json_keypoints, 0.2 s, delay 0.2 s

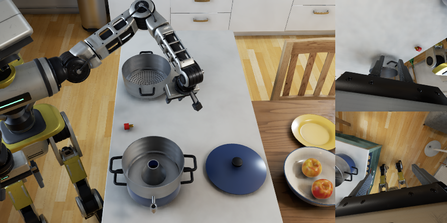R 397 -73 297, 0 0 -100, 0 -100 0, 110. L 215 514 172, -46 0 -89, -16 -98 8, 37. Base. Camera 976 14 1083, -58 36 -73, 53 85 0
{"right": {"points": [396.5, -73.2, 416.6, 396.6, -7.9, 296.8, 396.5, -137.9, 296.5]}, "left": {"points": [270.5, 514.1, 278.3, 210.4, 486.1, 174.2, 219.4, 542.5, 169.5]}, "base": [0.0, 0.0, 0.000]}

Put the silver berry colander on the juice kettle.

{"right": {"points": [396.6, -72.9, 416.3, 396.8, -7.6, 296.4, 396.6, -137.6, 296.2]}, "left": {"points": [183.6, 558.2, 270.6, 120.8, 532.9, 167.1, 133.7, 591.6, 162.5]}, "base": [-0.1, 0.0, 0.000]}
